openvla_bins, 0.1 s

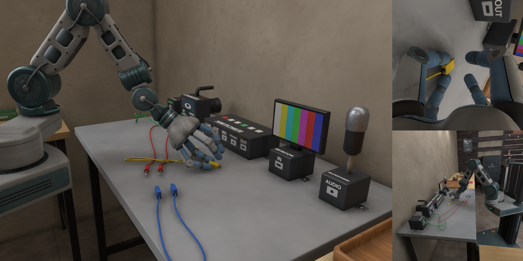R 50 79 910, 76 65 4, 29 -28 -91, 43, tips 0 -31 157, 32 0 157, 0 31 158, -31 0 158. Base. Camera 391, 0 -95 -31

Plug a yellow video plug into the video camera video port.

127 129 129 128 128 128 36 128 132 128 126 128 128 128 124 128 131 128 128 128 128 128
